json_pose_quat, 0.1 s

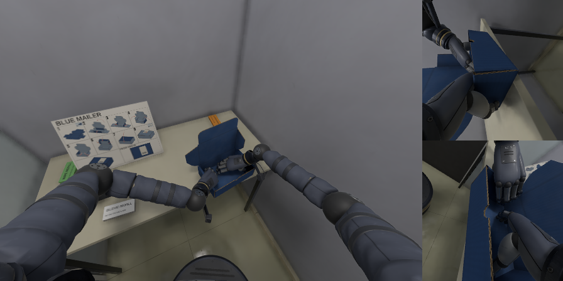R 559 -82 6, 18 3 -98, -9 100 1, 96, tips 15 -26 115, 21 119 115, 3 119 117, -13 121 113, -28 116 94. L 504 55 28, 59 40 -70, -57 82 -2, 16, tips 15 -35 123, 21 -67 124, 4 -64 124, -13 -65 122, -27 -68 109. Base. Camera 128 5 704, 69 4 -73, 5 -100 0
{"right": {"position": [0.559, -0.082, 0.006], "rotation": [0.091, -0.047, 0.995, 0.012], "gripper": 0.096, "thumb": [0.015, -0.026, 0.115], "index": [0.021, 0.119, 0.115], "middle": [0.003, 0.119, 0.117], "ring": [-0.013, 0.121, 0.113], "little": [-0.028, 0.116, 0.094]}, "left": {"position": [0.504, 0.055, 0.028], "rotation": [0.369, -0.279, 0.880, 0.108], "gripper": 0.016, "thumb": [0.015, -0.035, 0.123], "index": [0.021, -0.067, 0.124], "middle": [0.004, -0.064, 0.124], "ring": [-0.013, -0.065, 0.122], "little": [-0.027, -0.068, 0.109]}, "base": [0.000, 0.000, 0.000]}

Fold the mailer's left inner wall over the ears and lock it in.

{"right": {"position": [0.557, -0.083, 0.000], "rotation": [0.087, -0.047, 0.995, 0.008], "thumb": [0.017, -0.025, 0.115], "middle": [0.005, 0.118, 0.118], "little": [-0.028, 0.117, 0.093]}, "left": {"position": [0.504, 0.055, 0.029], "rotation": [0.369, -0.279, 0.880, 0.107], "gripper": 0.000, "thumb": [0.020, -0.066, 0.107], "index": [0.020, -0.052, 0.120], "middle": [0.005, -0.053, 0.121], "ring": [-0.013, -0.062, 0.122], "little": [-0.027, -0.064, 0.109]}}
